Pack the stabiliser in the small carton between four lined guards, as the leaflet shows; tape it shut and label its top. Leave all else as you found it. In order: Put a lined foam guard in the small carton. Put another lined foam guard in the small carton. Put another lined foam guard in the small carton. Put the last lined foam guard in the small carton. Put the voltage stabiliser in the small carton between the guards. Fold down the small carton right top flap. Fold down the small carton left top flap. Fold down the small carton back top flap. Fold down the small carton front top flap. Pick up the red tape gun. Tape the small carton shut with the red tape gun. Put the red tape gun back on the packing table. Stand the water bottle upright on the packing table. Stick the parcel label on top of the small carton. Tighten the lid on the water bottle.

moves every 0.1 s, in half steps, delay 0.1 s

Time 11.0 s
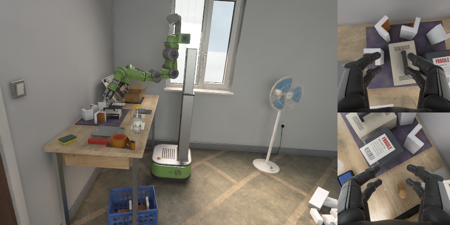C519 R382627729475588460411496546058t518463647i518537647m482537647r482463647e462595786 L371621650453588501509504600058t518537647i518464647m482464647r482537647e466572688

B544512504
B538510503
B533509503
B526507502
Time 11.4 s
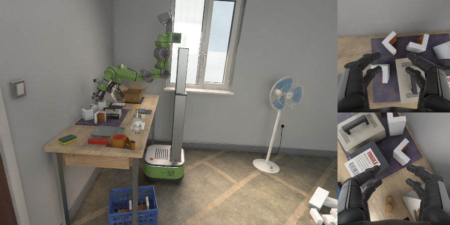C519 R366627724475588460411496545058t518463647i518537647m482537647r482463647e448595783 L356621645453588501508504600058t518537647i518464647m482464647r482537647e453572684

B520505502
B513503501
hold
hold
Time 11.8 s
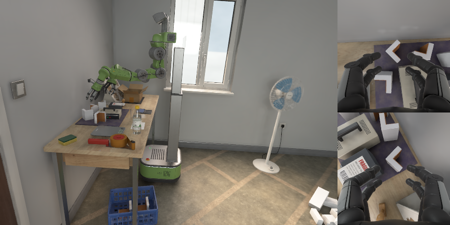C519 R357627721476588459411496545058t518463647i518537647m482537647r482463647e439595780 L348621642453588500508504600058t518537647i518464647m482464647r482537647e444572682

L505496503
hold
hold
hold
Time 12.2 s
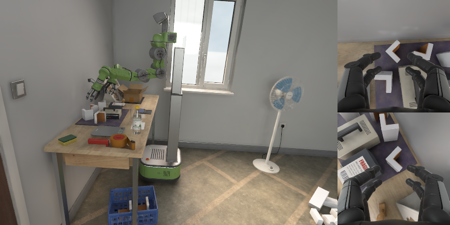C519 R358626721475588459411495545058t518463647i518537647m482537647r482463647e439595780 L348620642452588500508504600058t518537647i518464647m482464647r482537647e444572682

hold
hold
hold
hold
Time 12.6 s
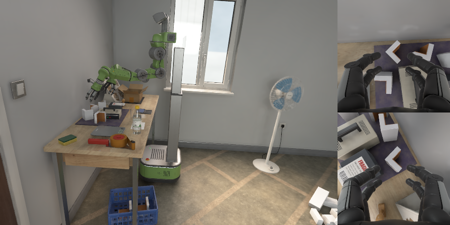C519 R357627721476588459411496545058t518463647i518537647m482537647r482463647e439595780 L347621642453588500508504600058t518537647i518464647m482464647r482537647e444572682

hold
R494510487501500498500i500499500m500499500r500501500 L490516501501500498500t500499500i500501500m500501500r500499500
R484522469503498495500t500507499i500491499m500491499r500509499 L474536500502498494500t500493499i500510498m500510498r500491499
R473534452505498492500t500502500i500498500m500498500r500502500 L458556499503498492500t500498500i500502500m500502500r500498500
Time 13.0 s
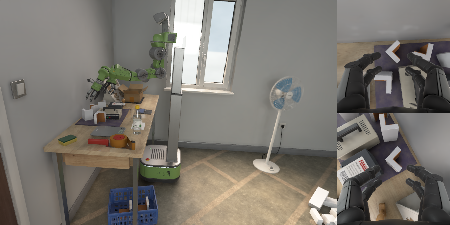C519 R357627720476588460411496545058t518463647i518537647m482537647r482463647e438594779 L347622642453588501508503600057t518537647i518464647m482464647r482537647e443572681

R468542442505498492500t500505499i500493499m500493499r500507499 L452568498503498492500t500495499i500508499m500508499r500493499
R475552453504498493500t500500501i500501500m500501500r500499500 L462572500504498493500t500500501i500498501m500498501r500501501
R488556471 L477568502502498497500
R499556490500500500500t500499500 L492562505500498500500t500501500
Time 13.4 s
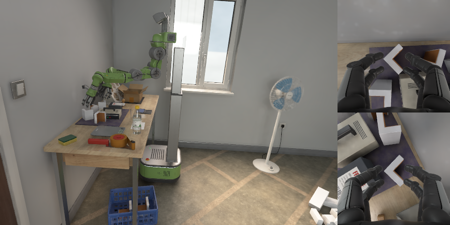C519 R350638709483591463410500543047t518468647i518531646m482531646r482469646e428587771 L337638641459591503506500600047t518532647i518469646m482470646r482532646e431572676

R504550500 L502554504r500501500
R504542505 L505544503
R503534502 L503534502
R502518501 L502520501
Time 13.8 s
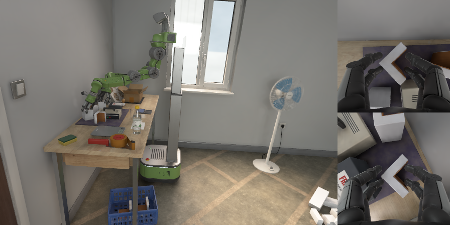C519 R350648708483591463410500543050t518467646i518533646m482533646r482467646e428588771 L337649642459591503506500600050t518533646i518467647m482467647r482533647e429575676

R502506501
hold
hold
hold
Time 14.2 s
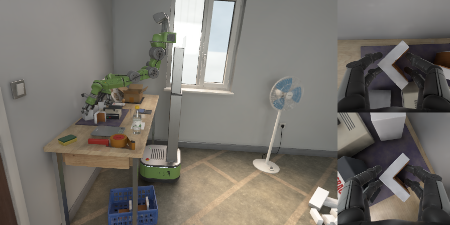C519 R350650708483591463410500543050t518467646i518533646m482533646r482467646e428588771 L337651641459591502505500600050t518533646i518467647m482467647r482533647e429576676

hold
L501496503
R503498502 L501496503
hold
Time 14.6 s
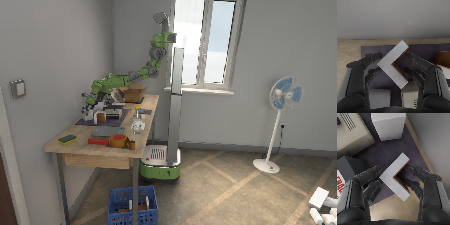C519 R350650708483591463410500543050t518467646i518533646m482533646r482467646e428588771 L337651642459591502505500600050t518533646i518467647m482467647r482533647e429576676

hold
L503496502
hold
Rt500504500i500495500m500495500r500505500 Lt500496501i500505500m500505500r500495500
hold
Rt500504500 Lt500495500i500506500m500506500r500495500
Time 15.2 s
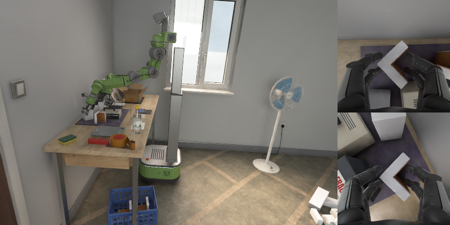C519 R351650708483591463410500543046t518469646i518531646m482531646r482469646e428588771 L337650642459591502505500600046t518531647i518469647m482469647r482531647e429576676

Rt500504500i500495500m500495500r500505500 Lt500494500i500506500m500506500r500494500
Rt500504500r500504500 Lt500494500i500506500m500506500r500495500
Rt500504500i500496500m500496500r500504500 Lt500494500i500506500m500506500r500495500
Rt500504500i500496500m500495500r500504500 Lt500498499i500503499m500503499r500497499
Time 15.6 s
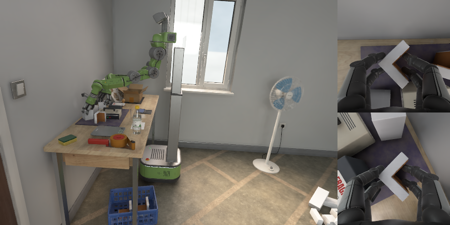C519 R350650708483591463410500543037t518473646i518526646m482526646r482474646e428588771 L337651642459591502505500600035t518526647i518475647m482475647r482526647e429576676

Rt500501499i500497499m500497499 Lt500495498i500508497m500508497r500492497
Rt500504499i500492498m500492498r500508498 Lt500492497i500513496m500513496r500487496
Rt500508498i500487496m500487496r500513496 Lt500490497i500514496m500514496r500486496
R502484501t500509498 L503484502
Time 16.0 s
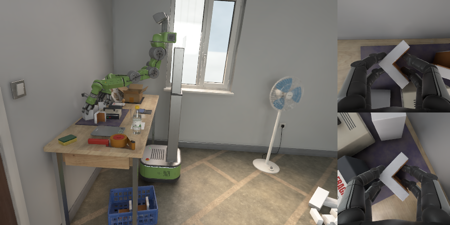C519 R351650708483591463410500543034t518474646i518525646m482525646r482475647e428588771 L337651642459591502505500600032t518524646i518477646m482476646r482525646e429576676

R502460501 L503462502
R503432502t500507498 L503432502m500513496
R502406504m500488496 L503408502
R503386514502502501500 L505392518498502499500
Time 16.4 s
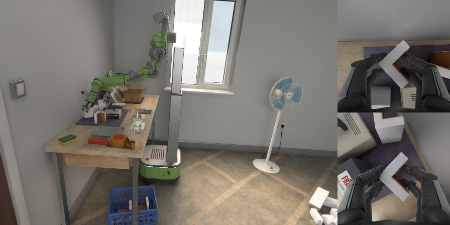C519 R350643708482591463410500543032t519476646i518524646m482524646r482476646e429588771 L337644642459591502505500600030t518524646i518477646m482477646r482524646e430574677

R505374529504504500500 L510388544499508497500
R507376552504506500500 L517398574499514497500
R508380569506510502500 L521416601500518496500
R509390584509512501500e493478519 L525434618500520496500e524490541
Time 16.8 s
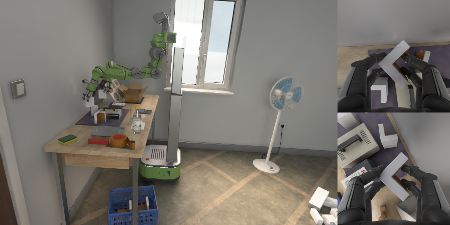C519 R351618713480592465411498545032t519476646i518524646m482524646r482476646e428584772 L338621650459591503510501599030t518524646i518477646m482477646r482524646e434567681

R510396594509514501500e490476520 L526442623502522497500e521512542
R510406601509514501500 L527454626502524497500e516530538
R510414608510516504500 L526462628502526497500e511530535
R510426615511520505500e502478520 L527468630501526498500e513520536
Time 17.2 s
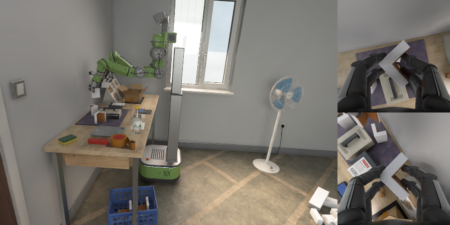C519 R353594735474593473417493555032t519476646i518524646m482524646r482476646e429578779 L344608678462592510527501596030t518524646i518477646m482477646r482524646e441571692

R513436622513520506500 L528472631501526498500e510516537
R514446627512520507500e505488522 L530476632502526497500e508510536
R515452630510520511500e503496521 L529478634501526498500e505506534
R514466634509522515500 L531484635503526499500e504510535
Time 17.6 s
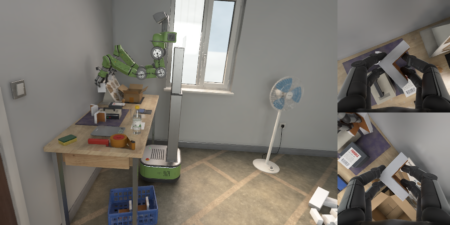C519 R355583757467593483425485564032t519476646i518524646m482524646r482476646e431576785 L349603701465592515542501591030t518524646i518477646m482477646r482524646e443573698

R515474637510522518500 L531486635503526499500e502506534
R515492637509522515500e515512526 L530494632503526499500e500502533
R513514633510522511500 L527502633503526499500
R512536623507520507500 L527512626502524501500
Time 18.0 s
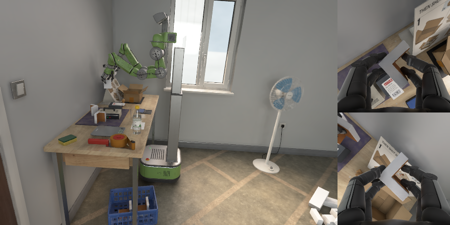C519 R357577785454589494438473573032t519476646i518524646m482524646r482476646e437580795 L355601729468592522558501581030t518524646i518477646m482477646r482524646e445574705

R510552608508518503500 L525520615503522502500
R509552586507514497500 L521520594503518502500
R509542560505510496500 L517514567503514502500
R507524533504506498500 L511510538502508501500
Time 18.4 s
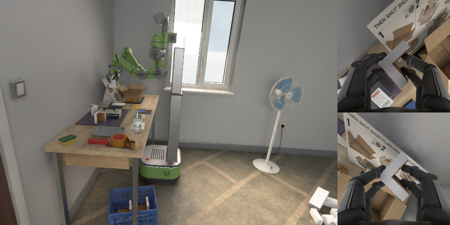C519 R359587809452588504448468579032t519476646i518524646m482524646r482476646e441589802 L360604753471592527570501572030t518524646i518477646m482477646r482524646e445575711

R506508513 L507504516
Re541462495
Re541460495
Re541460495
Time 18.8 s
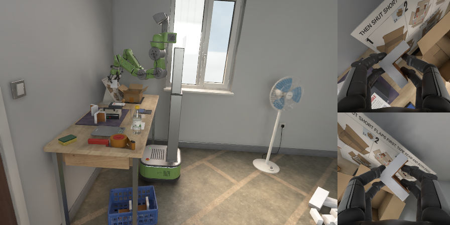C519 R360590814453588506450468580032t519476646i518524646m482524646r482476646e442591803 L361605759472591529572501569030t518524646i518477646m482477646r482524646e445576713

Re541460495
R501500498
R500500496 L502500497
Re542460493 L502500494
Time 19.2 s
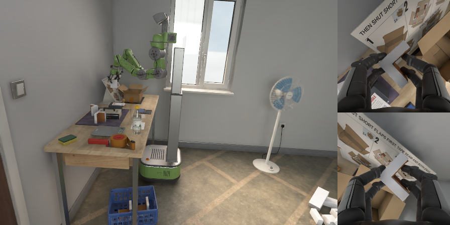C519 R359590813453588506450468580032t519476646i518524646m482524646r482476646e442591803 L361606759472591529572501569030t518524646i518477646m482477646r482524646e445576713

hold
hold
hold
hold
B496495500
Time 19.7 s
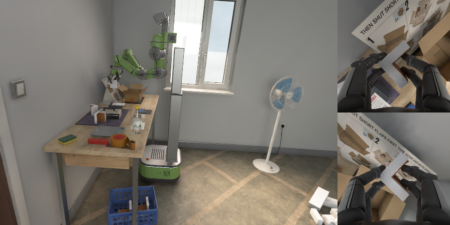C519 R359590813453588506450468580032t519476646i518524646m482524646r482476646e442591803 L361606758472591529572501569030t518524646i518477646m482477646r482524646e445576713

B488486500
L505498503 B478475501
B470466501
B464459500
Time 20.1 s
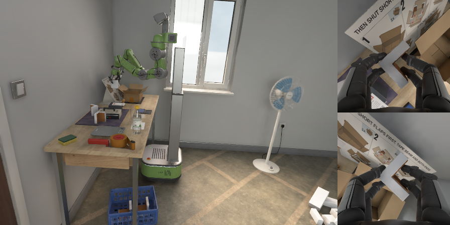C519 R363591816454588507449467580032t519476646i518524646m482524646r482476646e447591808 L364606762472591530572500569030t518524646i518477646m482477646r482524646e450576718

R510496511499500502500t499507498i501488497m501488496r501512496 B460454500
B458452501
B458452501
B461455500
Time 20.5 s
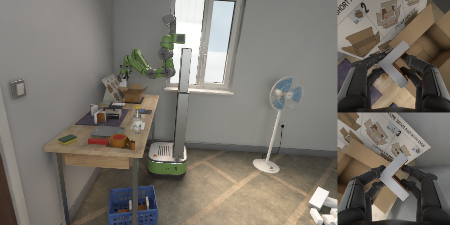C519 R383590839453588506450467580032t519476646i518524646m482524646r482476646e467591832 L385605784471591529572501569030t518524646i518477646m482477646r482524646e471576741

B465459500
Ri501488497m501488496r501512496 B471467501
Ri501488497m501488496r501512496 B478476501
Ri501488497m501488496r501512496 B487486500
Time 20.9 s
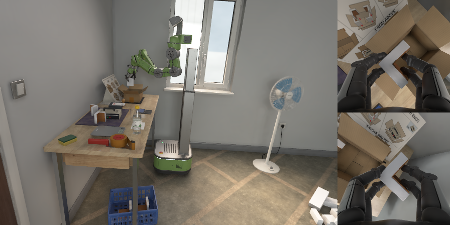C519 R396590854453588506449467580032t519476646i518524646m482524646r482476646e478591844 L397606799471591529572501569030t518524646i518477646m482477646r482524646e482576753

R498500489i501488497m501488496r501512496
Ri501488497m501488496r501512496
Ri501488497m501488496r501512496
Ri501488497m501488497r501512497
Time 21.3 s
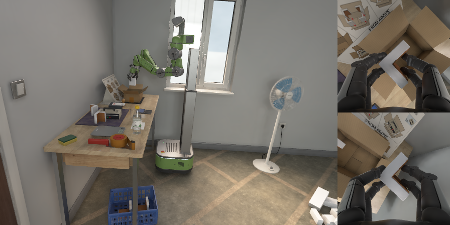C519 R399590856453588506449467580032t519476646i518524646m482524646r482476646e481591847 L400606802471591529572501569030t518524646i518477646m482477646r482524646e485576757

Ri501488497m501488497r501512497
Ri501488497m501488496r501512497
Ri501489497m501488496r501512497
Ri501489497m501488496r501512496
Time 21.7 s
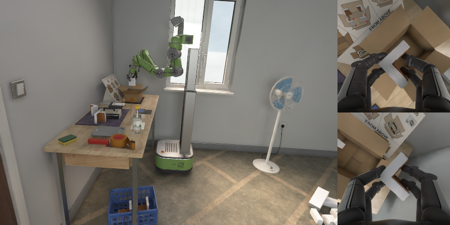C519 R399590857453588506449467580032t519476646i518524646m482524646r482476646e481591847 L400606802471591529572501569030t518524646i518477646m482477646r482524646e485576757

Ri501489497m501488496r501512496
Ri501489497m501488496r501512496
Ri501488497m501488496r501512497 L501500498
Ri501488497m501488496r501512497 L497516505
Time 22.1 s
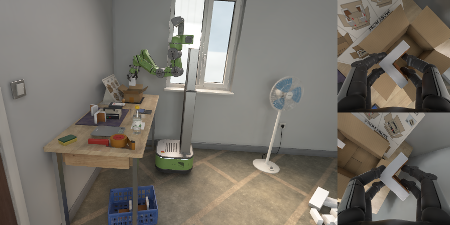C519 R398590857453588506449467580032t519476646i518524646m482524646r482476646e481591847 L400606802472591529572501569030t518524646i518477646m482477646r482524646e485576757

Ri501489497m501488496r501512497 L490538512
Ri501489497m501488496r501512496 L482566517500502500500
Ri501489497m501488496r501512496 L477588518t501492498i499513496m499514496r499488497
Ri501489497m501488496r501512496 L483598513
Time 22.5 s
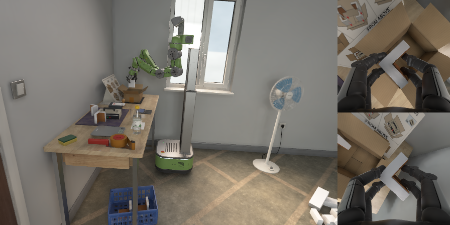C519 R399590857453588506450467580032t519476646i518524646m482524646r482476646e481591847 L398614804472592529572500569030t518524646i518477646m482477646r482524646e484578758

Ri501489497m501488496r501512496 L492600505502500501500i499513496m499514496r499488497
Ri501489497m501488496r501512497 L500594500i499513496m499513496r499487497
Ri501489497m501487496r501512497 L504586498i499512496m499513496r499487496
Ri501489497m501487496r501512497 L504570498
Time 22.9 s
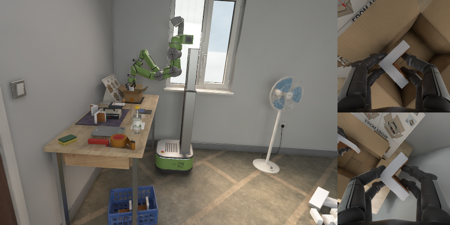C519 R398590857453588506449467580032t519476646i518524646m482524646r482476646e481591847 L395636806473592529573500569030t519524646i518477646m482477646r482524647e483586758

Ri501489497m501488496r501512496 L504554498
Ri501489497m501488496r501512496 L501540498
Ri501489497m501488496r501512496 L501534498i499513496m499513496r499487496
Ri501489497m501487496r501512496 L501520498
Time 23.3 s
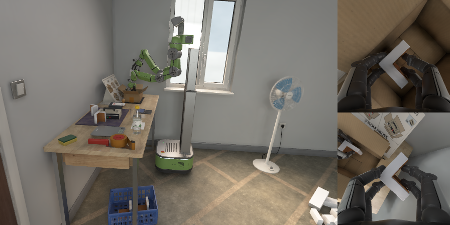C519 R399590857453588506449467580032t519476646i518524646m482524646r482476646e481591847 L395647806473592530573500569030t519524646i518477646m482477646r482524647e484588758

Ri501489497m501487496r501512497
Ri501489497m501487496r501512497 L503500499
Ri501489497m501487496r501512497
Ri501489497m501487496r501512496
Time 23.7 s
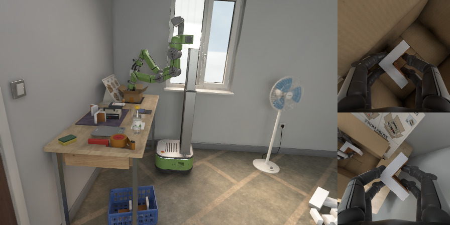C519 R399590857453588506449467580032t519476646i518524646m482524646r482476646e481591847 L395650806472591530573500569030t519524646i518477646m482477646r482524647e484589758

Ri501489497m501487496r501512496
Ri501489497m501487496r501512496 Lt500495499i499508498m499508498r499492498
Ri501489497m501487496r501512497 L504498498t500499500i500501500m500501500r500499500
Ri501489497m501487496r501512497 L504496498t500501500i500499500m500499500r500501500
Ri501489497m501487496r501512497 Lt500501500i500499500m500498500r500501500
Ri501489497m501487496r501512496 L501488498t500502500i500498500m500498500r500502500
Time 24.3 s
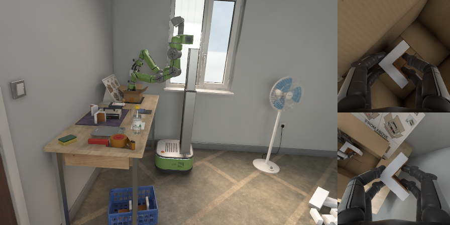C519 R399590857453588506449467580032t519476646i518524646m482524646r482476646e481591847 L395650806472591530573500569033t518525647i518476647m482476647r482525647e484589758

Ri501489497m501487496r501512496 L501470498t500503500i500498500m500497500r500502500
Ri501489497m501487496r501512496 L503454502498500499500t500505500i500494500m500495500r500504500
Ri501489497m501487496r501512497 L506448509495500497500
Ri501489497m501487496r501512497 L515456521489500491500t500502500i500497500
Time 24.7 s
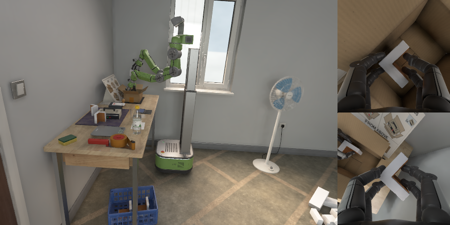C519 R399590857453588506449467580032t519476646i518524646m482524646r482476646e481591847 L395643806473592529573500569041t518529647i518472647m482472647r482529647e484587758

Ri501489497m501487496r501512497 L525472542480500483500
Ri501489497m501487496r501512496 L535488557470500476500
Ri501489497m501487496r501512496 L536492563467500474500
Ri501489497m501487496r501512496 L534494559470500476500
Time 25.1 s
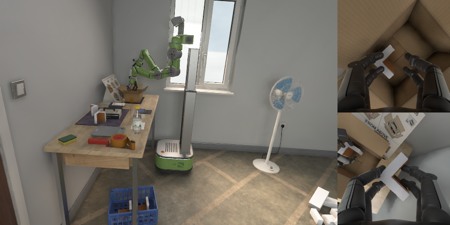C519 R399590856453588506450467580032t519476646i518524646m482524646r482476646e481591847 L400638814483597516573502569044t518530647i518470647m482470647r482530647e478580765

Ri501489497m501487495r501512496 L528494546477498481500
Ri501489497m501487495r501512496 L521496527485498486500
Ri502489497m501487496r501512497 L512496510493500493500
Ri502489497m501487496r501512497
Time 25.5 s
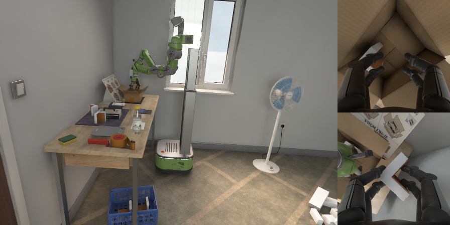C519 R398591857453588506449467580032t519476646i518524646m482524646r482476646e481591847 L406638823497600498572504569044t518530647i518470647m482470647r482530647e470571778

Ri502489497m501487496r502512497
Ri502489497m502487496r502512496
Ri502489497m502487496r502512496 Lt500496501i500503501m500494501r500497501
Ri502489497m502487496r502512496 Lt500497502i500502501r500498501
